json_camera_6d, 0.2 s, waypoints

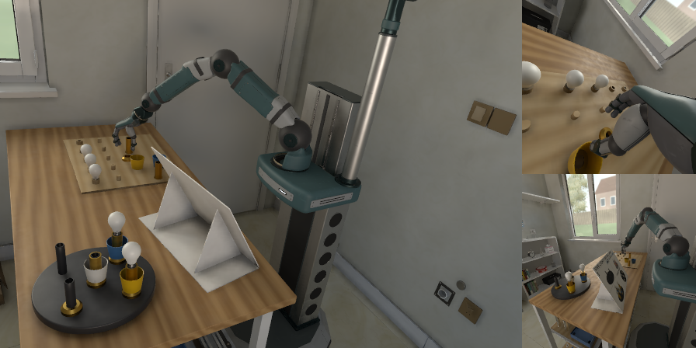R -559 -118 1608, -14 89 44, -92 -28 27, 59, tips 15 10 124, 21 84 126, 4 84 126. Base. Camera 796, 14 -88 -44
{"arm": {"position": [-0.559, -0.118, 1.608], "rotation": [-0.363, 0.368, -0.856, -0.922, -0.276, 0.272], "gripper": 0.059, "thumb": [0.015, 0.010, 0.124], "index": [0.021, 0.084, 0.126], "middle": [0.004, 0.084, 0.126]}, "base": [0.000, 0.000, 0.000]}

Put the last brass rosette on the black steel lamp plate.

{"arm": {"position": [-0.567, -0.135, 1.654], "rotation": [-0.415, 0.355, -0.838, -0.898, -0.307, 0.314], "gripper": 0.059, "thumb": [0.016, 0.010, 0.124], "index": [0.021, 0.084, 0.126], "middle": [0.004, 0.084, 0.126]}, "base": [0.000, 0.000, 0.000]}
